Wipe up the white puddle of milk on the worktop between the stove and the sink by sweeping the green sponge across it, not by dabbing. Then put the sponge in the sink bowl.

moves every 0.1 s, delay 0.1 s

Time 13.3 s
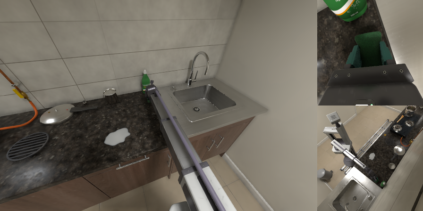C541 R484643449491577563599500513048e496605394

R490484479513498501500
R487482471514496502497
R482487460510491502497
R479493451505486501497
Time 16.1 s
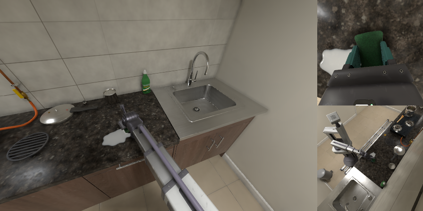C541 R445644369460579546574499567051e479605326

R464500469
R464500469
R464500469
R464500469
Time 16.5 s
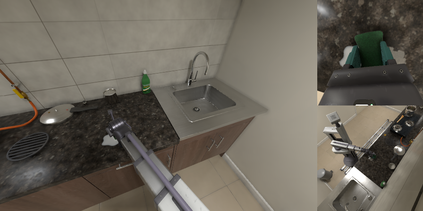C541 R430644355460579546574499567051e468605316

R464500468
R465500468
R469500467
R478500466
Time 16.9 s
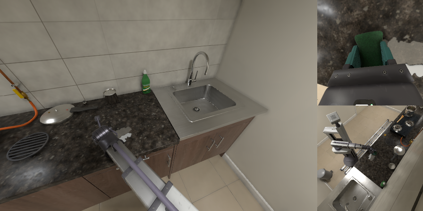C541 R419644345460579546574499567051e457605305

R495500467
R511500469
R523500474
R529500481499500500497
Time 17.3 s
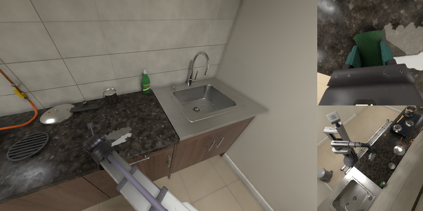C541 R416644332459579546574499567051e455605294

R533500499
R536500516
R536501527
R535501530
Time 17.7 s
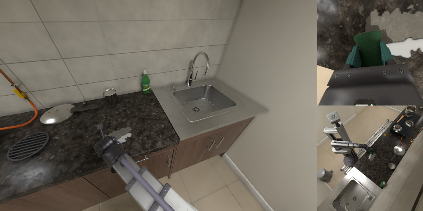C541 R430644331459579545574500567050e467605292

R534501532500500500500
R535501533
R535501533
R535500533
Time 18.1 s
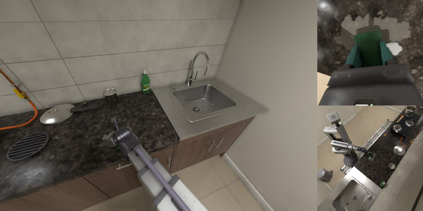C541 R443644343458579545574501568050e478605302

R535500533
R535499533501500500500
R535497532503500501500
R534493532505501504500
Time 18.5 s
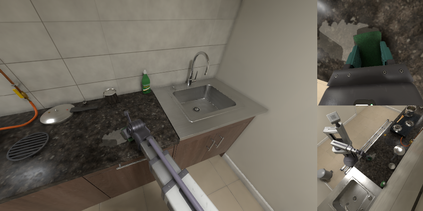C541 R457644356458579545573501568050e489605312

R533486531509501508500
R529482528511501510497
R524483522511500508500
R516487515508500506500
